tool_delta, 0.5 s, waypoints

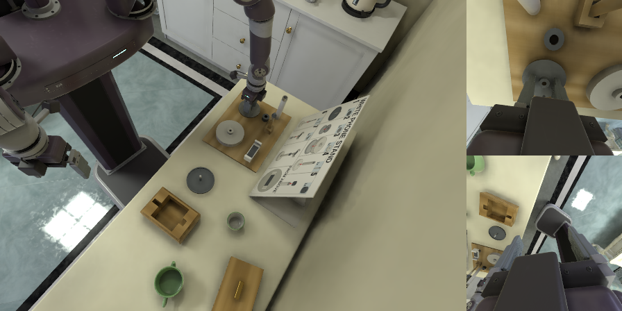R -339 600 246, 1 100 0, -100 1 -1, 94. L 151 866 668, 0 100 0, -58 0 -82, 35. Base. Camera 1694, 8 89 45, 100 -9 0

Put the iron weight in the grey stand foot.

R500500500 L500501489500500500465 B500500500
